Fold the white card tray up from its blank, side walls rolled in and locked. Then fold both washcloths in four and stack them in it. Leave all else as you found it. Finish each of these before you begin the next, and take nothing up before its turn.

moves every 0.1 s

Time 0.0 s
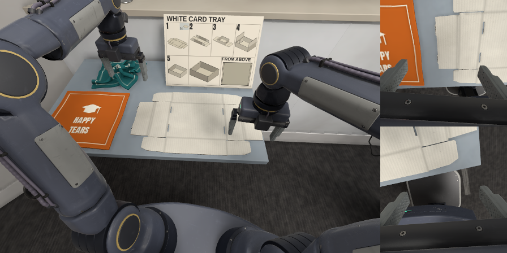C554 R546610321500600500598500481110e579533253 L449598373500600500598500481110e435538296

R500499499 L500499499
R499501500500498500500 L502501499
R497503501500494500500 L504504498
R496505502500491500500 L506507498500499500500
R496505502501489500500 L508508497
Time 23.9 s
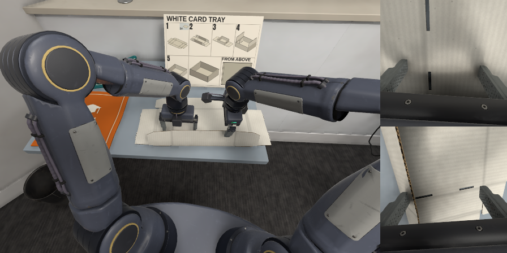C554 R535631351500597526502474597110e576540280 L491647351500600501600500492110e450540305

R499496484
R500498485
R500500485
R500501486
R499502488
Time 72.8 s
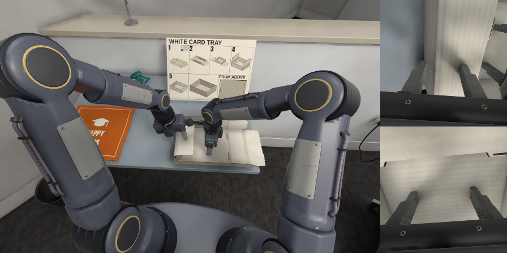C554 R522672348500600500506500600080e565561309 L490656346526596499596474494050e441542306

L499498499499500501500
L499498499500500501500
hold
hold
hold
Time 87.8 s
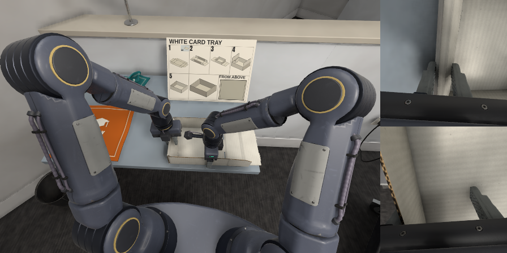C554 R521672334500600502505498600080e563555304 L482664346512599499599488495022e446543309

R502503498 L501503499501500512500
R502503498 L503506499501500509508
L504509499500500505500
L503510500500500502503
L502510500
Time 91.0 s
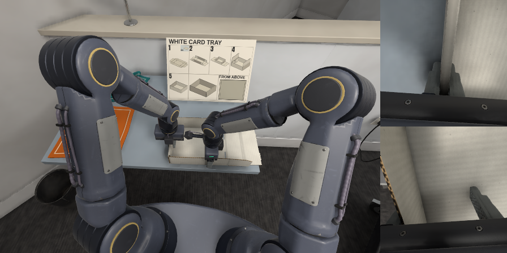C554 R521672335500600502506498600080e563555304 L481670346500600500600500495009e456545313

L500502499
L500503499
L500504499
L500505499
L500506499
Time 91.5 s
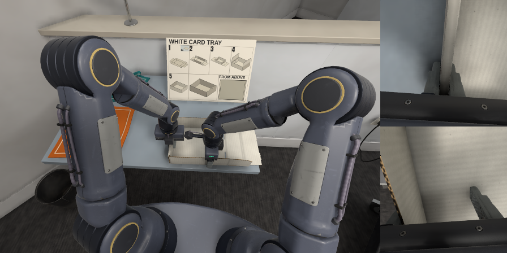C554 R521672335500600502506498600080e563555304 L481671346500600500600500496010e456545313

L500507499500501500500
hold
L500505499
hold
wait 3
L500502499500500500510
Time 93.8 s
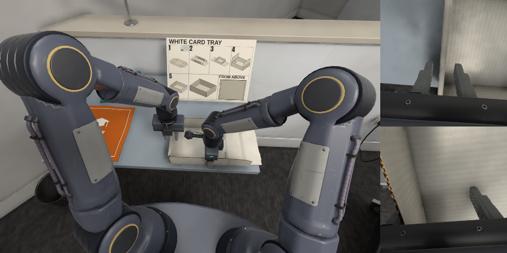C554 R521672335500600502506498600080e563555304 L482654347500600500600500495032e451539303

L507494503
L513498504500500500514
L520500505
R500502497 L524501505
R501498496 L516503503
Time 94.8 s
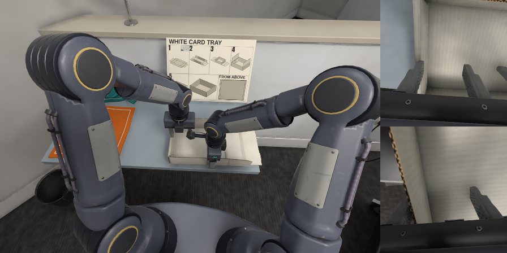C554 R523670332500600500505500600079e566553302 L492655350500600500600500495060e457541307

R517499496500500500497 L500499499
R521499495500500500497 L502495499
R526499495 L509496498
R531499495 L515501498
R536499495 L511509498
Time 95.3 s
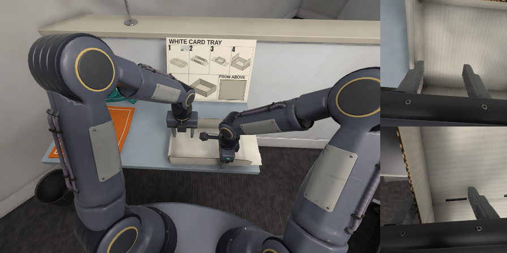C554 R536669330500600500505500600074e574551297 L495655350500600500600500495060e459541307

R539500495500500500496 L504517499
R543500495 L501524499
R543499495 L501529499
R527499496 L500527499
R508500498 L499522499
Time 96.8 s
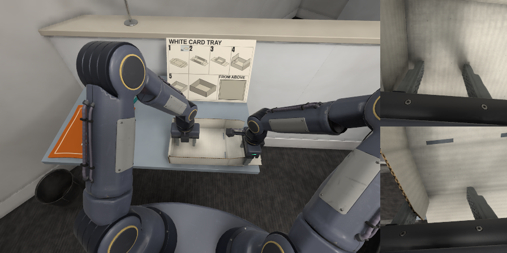C554 R558669335500600500505500600070e586552293 L496672350500600500600500495060e467549317

R492499517
R489499517
R487499515
R485500513
R483500512
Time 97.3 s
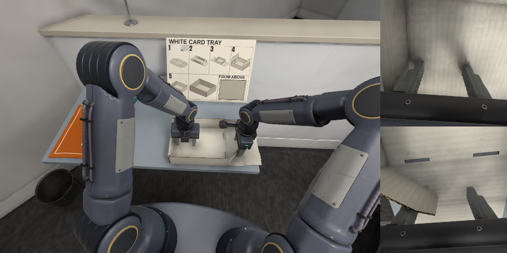C554 R552669344500600500505500600070e583555298 L496672350500600500600500495060e467549317

R482500511
R481500511
R480499511
R479499510e491506510
R480499506
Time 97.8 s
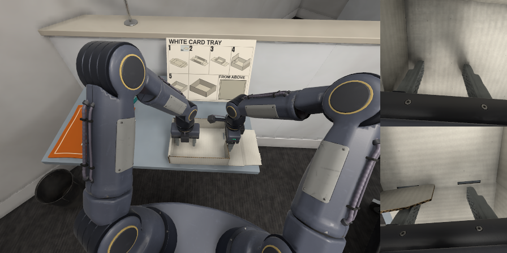C554 R542669350500600500505500600070e577559304 L497672350500600500600500495060e467549317

R481500501
R480499498
R482499493
R484500489
R486500488
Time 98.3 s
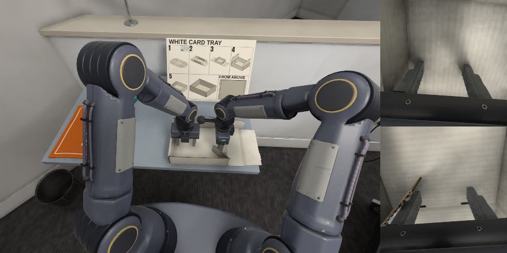C554 R532669349500600500505500600070e572559306 L497672350500600500600500495060e467549317

R488500487
R491499487
R494499488
R496499490
R498500493
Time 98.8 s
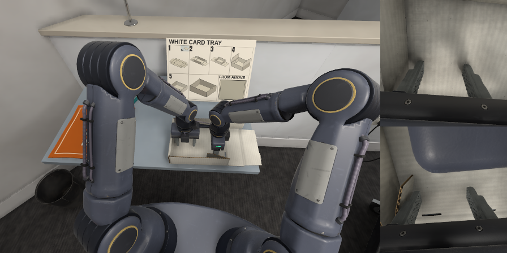C554 R527669342500600500505500600070e569556305 L497672350500600500600500495060e467549317

R501500501
R504500509
R508499514
R513499516
R519500516
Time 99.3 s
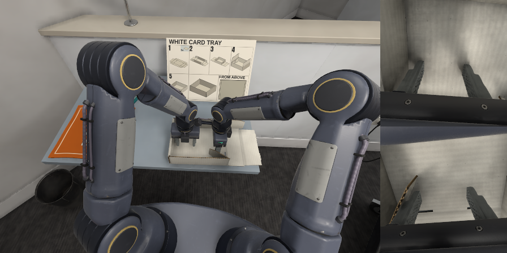C554 R531669347500600500505500600070e571558306 L497672350500600500600500495060e467549317

R522500513
R524500506
R525499500501500500490
R532498497
R539498498500500500475
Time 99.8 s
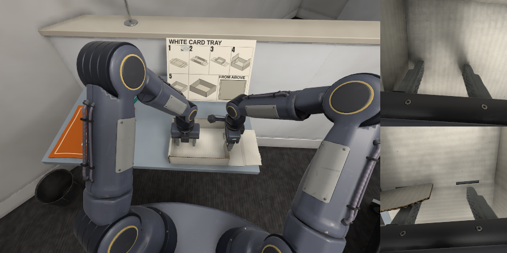C554 R545669350500600500505500600070e579558303 L497672350500600500600500495060e467549317

R540499507
R535499517
R520499513
hold
hold
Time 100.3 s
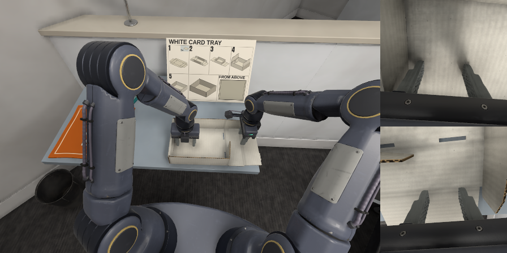C554 R559669355499600500505500600045e587560301 L496672350500600500600500495060e467549317

hold
hold
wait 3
R498500500
hold
R499500500
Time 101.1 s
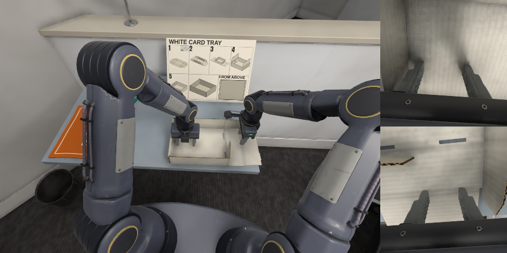C554 R558669355500600500505500600045e586560301 L496672350500600500600500495060e467549317

hold
hold
R509500503500501500487
R518500507500501500473
R521499510
R517499512501500500466
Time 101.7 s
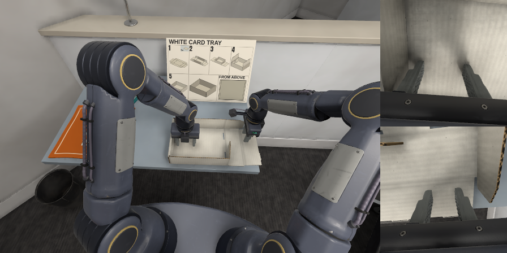C554 R565669358500600500506500600027e589562301 L496672350500600500600500495060e467549317

R512500514
R508500516500500500494
R505500521
R503499526500500500495
R499500526
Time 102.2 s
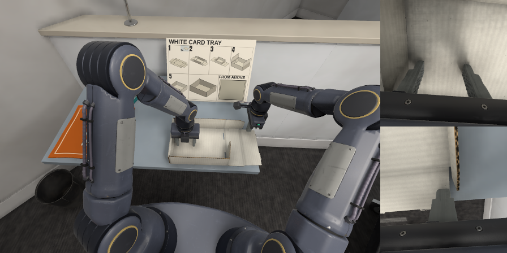C554 R569669368499600500506500600000e589568306 L496672350500600500600500495060e467549317

R497500523
R492500516
R486500510
R479500508
R476500506
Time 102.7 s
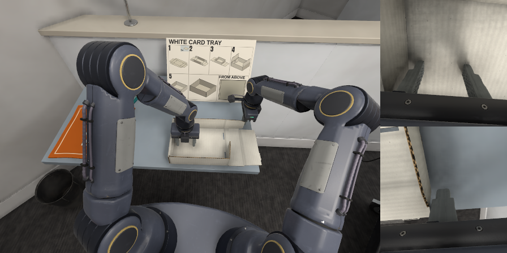C554 R563669377499600500505500600000e584573311 L496672350500600500600500495060e467549317

R479500498
R485500490
R492499486
R498499485
R500500484
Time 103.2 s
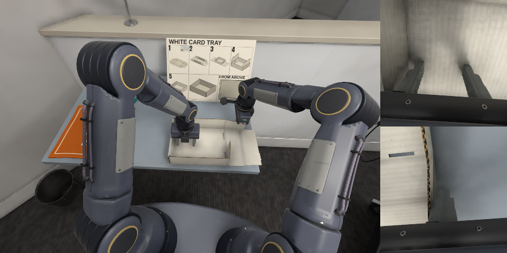C554 R557670372500600500505500600000e582570310 L496672350500600500600500495060e467549317

R500500483
R497500482
R494499482
R490499481
R487499482
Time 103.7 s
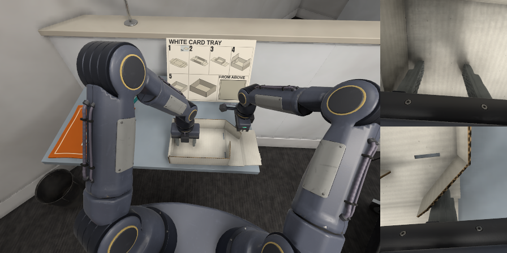C554 R554670363500600501506500600000e582564307 L496672350500600500600500495060e467549317

R483500484e496495497
R480499487e494497499
R479499489
R478499493
R479500496
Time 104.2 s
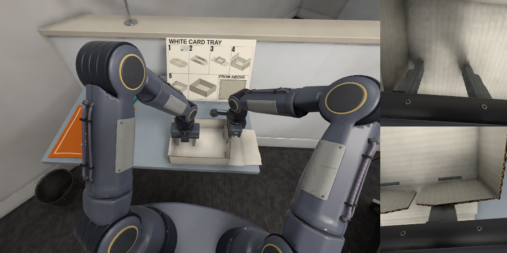C554 R544669357500600500505500600000e578562306 L496672350500600500600500495060e467549317

R482500498
R484500500
R483499502
R483499505
R483500506
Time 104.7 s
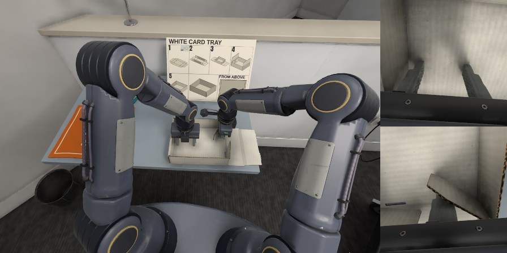C554 R535669358500600500506500600000e573563309 L497672350500600500600500495060e467549317

R484500508
R487500510
R489499511
R492499509
R494499508
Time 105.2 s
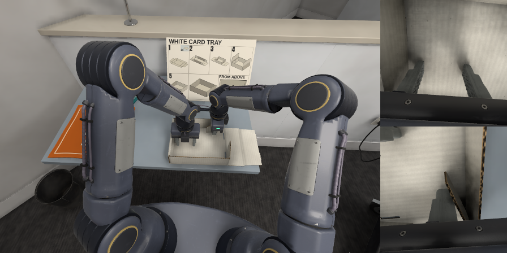C554 R528669363500600500505500600000e568566312 L497672350500600500600500495060e467549317

R496500505
R501500498
R506500491
R513499486
R517499485
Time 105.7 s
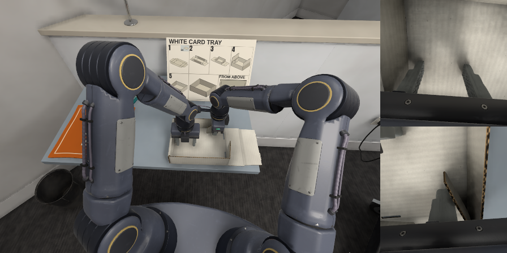C554 R530669361500600500505500600000e569565311 L497672350500600500600500495060e467549317

R521499487
R523500490
R523500494
R525499497
R536496495
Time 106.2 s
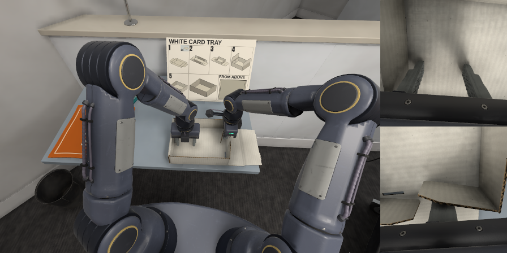C554 R542669357499600500505500600000e577561306 L497672350500600500600500495060e467549317

R544492493
R532493494
R511497497
hold
R499500499500500499500
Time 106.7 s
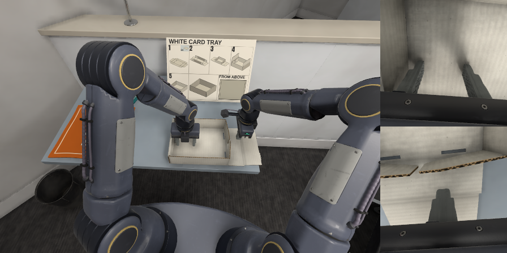C554 R555667355499600500505500600000e584559301 L497672350500600500600500495060e467549317

hold
R501499499500501500500
R509498498499506503500
R518496496498511505500
R522495495498514506500
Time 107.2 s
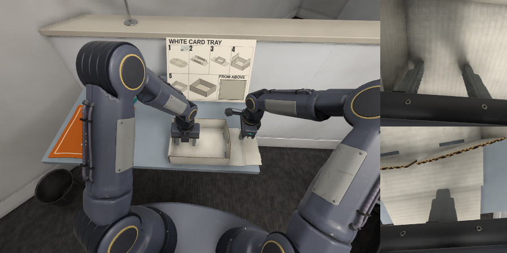C554 R559666354496600499514501599000e588559299 L496672350500600500600500495060e467549317

R521495495498515506500
R519497495498515507500
R519497495498515507500
R518497495497514506500
R517497496497514506500
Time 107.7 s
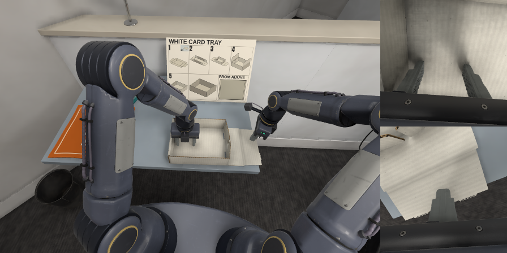C554 R570664351484599498540509591000e596559293 L496672350500600500600500495060e466549317

R516498496498514506500
R515499496498515506500
R512499496498515507500
R510499497498514507500
R509499498497514506500
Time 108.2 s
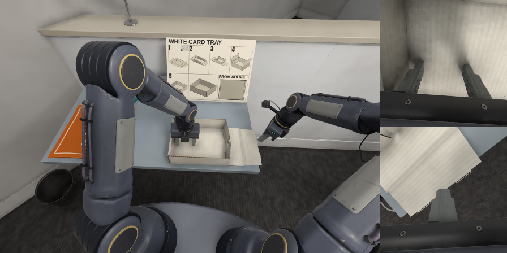C554 R577664349471596500562519576000e603560288 L496672350500600500600500495060e466549317

R508499498497514506500
R506500497496514506500
R505500497494514507500
R504502497492513507500
R503503497492512507500
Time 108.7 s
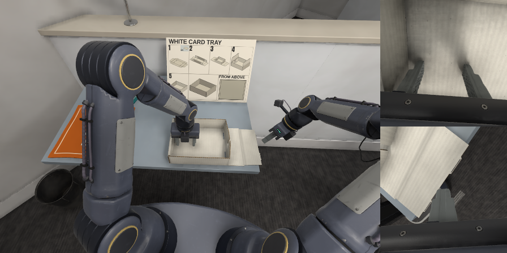C554 R581664348460591500576534556000e606563286 L496672350500600500600500495060e466549317

R503504497493512507500
R503506497493513507500
R503507497493513507500
R502508497493513507500
R501508498493513507500
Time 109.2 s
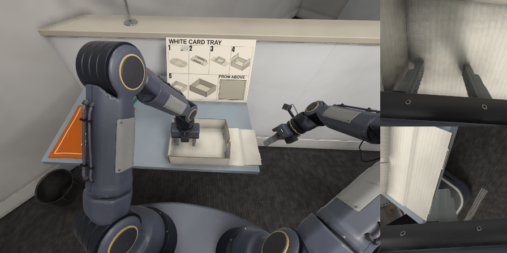C554 R583668347447585499581550531000e610568287 L496672350500600500600500495060e466549317

R501509497492512507500
R501510498493512507500
R500511498493513508500
R499511498493513508500
R499511498493512507500
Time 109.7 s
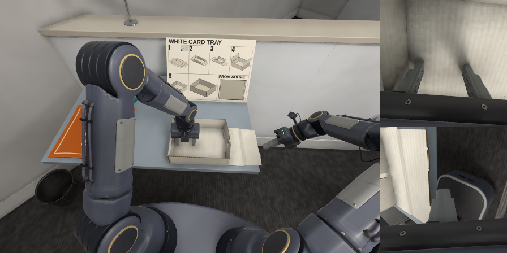C554 R583674346436577502577564504000e615575288 L496672350500600500600500495060e466549317

R499507499496508504500
hold
hold
hold
R494500500
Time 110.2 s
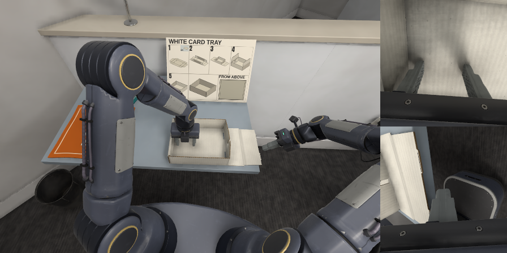C554 R583676346433574504574567496000e616577288 L496672350500600500600500495060e466549317

R490501500
R488502500
R487502500
R488502500
R488501500
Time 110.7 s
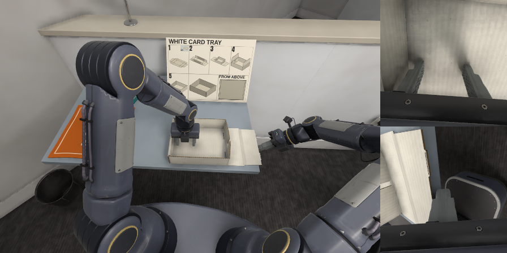C554 R577677346433574504574567496000e615577289 L496672350500600500600500495060e466549317

R492497500
R497493500500500502500
R498490499500500504500
R497489500500500504500
R495486500500499504500
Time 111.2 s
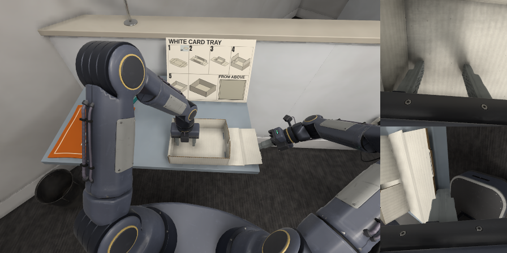C554 R575673346430571504571570496000e615576289 L496672350500600500600500495060e466549317

R493484500500500505500
R492482500500500504500
R491479500501500503500
R488477500
R487478500
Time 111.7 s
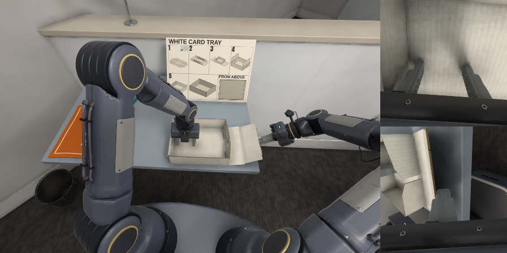C554 R571662346426567504567574497000e614572286 L496672350500600500600500495060e466549317

R486478500499500499500
R485478500499500498500
R484479500500500497500
R483481501500500496518
R485486500500500496500
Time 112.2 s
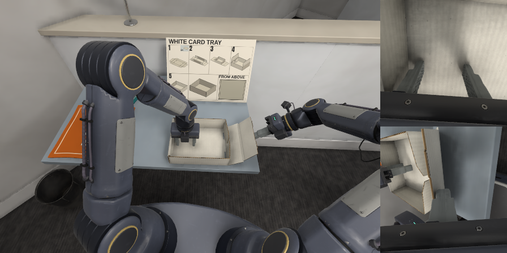C554 R564652347430571504571570496000e609562283 L496672350500600500600500495060e466549317

R488490500500500496536
R489493500500500495500
R489495500500500495540
R487493500500500496533
R486491500500500496528
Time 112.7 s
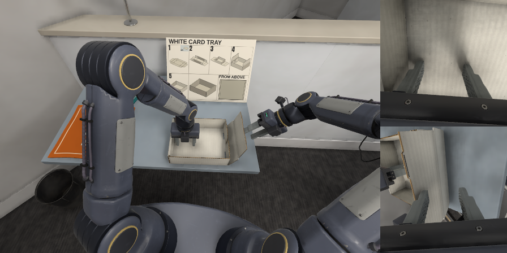C554 R558648347436577504577564496053e603557283 L496672350500600500600500495060e466549317

R484491501500500495500
R483495501499500495505
R481497500499500495500
R481498500500500495500
R481498500500500496500
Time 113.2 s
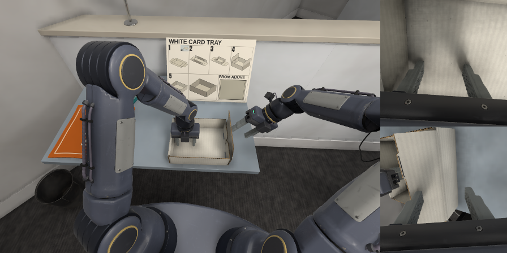C554 R548646348443582503582557495064e597552284 L496672350500600500600500495060e466549317

R482499500500500496500
R484501500500499496500
R485502500500499496500
R486503500500500495500
R487504500500500495500
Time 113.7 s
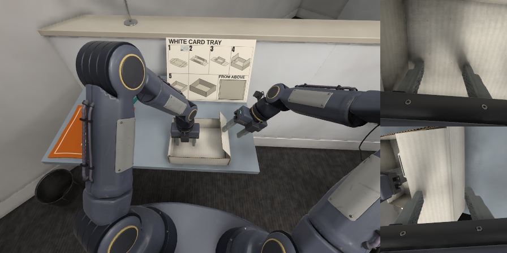C554 R541647348451587503587549496064e591550286 L496672350500600500600500495060e466549317

R488505500500500496500
R490506500500500496500
R494504500
R497501500
hold
hold
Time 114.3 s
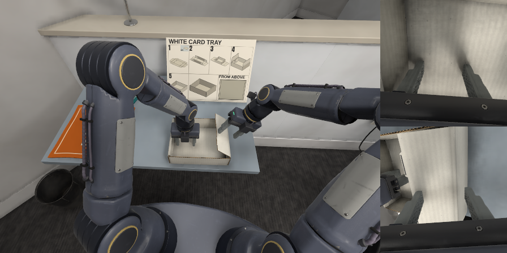C554 R538649348455589503589545496064e587549289 L496672350500600500600500495060e466549317

R496504500499500498503
R494509500499500496500
R493511500500500495500
R495511500500500495497
R495510500500500495500
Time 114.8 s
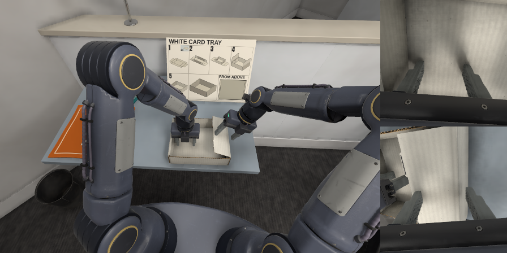C554 R536653348461592502592539496067e583550292 L497672350500600500600500495060e467549317

R496510500500500494493
R498510499500500493500
R499509499500500492495
R500509499499500492500
R501509499499500493495
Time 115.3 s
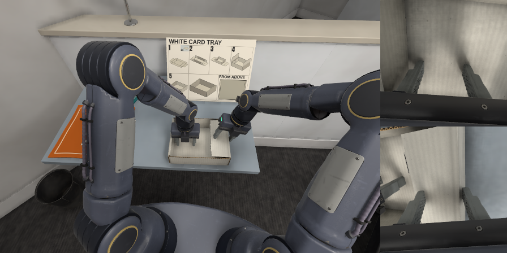C554 R535658348473596501596527495057e575549295 L497672350500600500600500495060e467549317

R501509499500500494500
R500508499500500495500
R500504499
R500502500500500499500
hold
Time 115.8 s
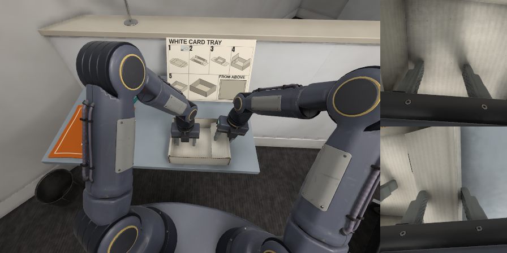C554 R535661348479598501598521495052e572549297 L497672350500600500600500495060e467549317

hold
R501504499500500497496
R502507499500500494492
R501508499499500493500
R502509500499500492490
